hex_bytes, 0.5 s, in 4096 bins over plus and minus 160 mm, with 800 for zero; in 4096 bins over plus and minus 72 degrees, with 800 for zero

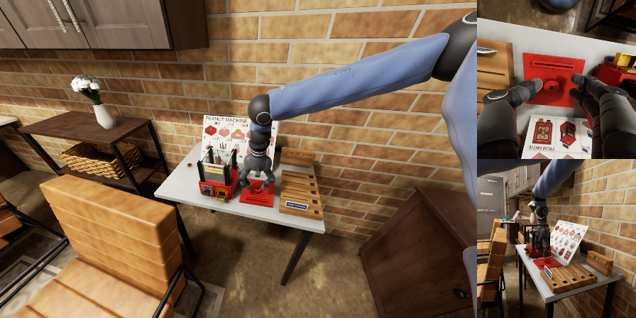R 74 526 501, 1 100 4, -99 0 16, 51, tips 0 -38 177, 15 36 178, -15 36 178. Base. Head 4 37. Camera 586, -1 60 80, 100 1 0

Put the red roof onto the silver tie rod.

6657858027FA84F84AAAE800800800800800800800800800800800800800800
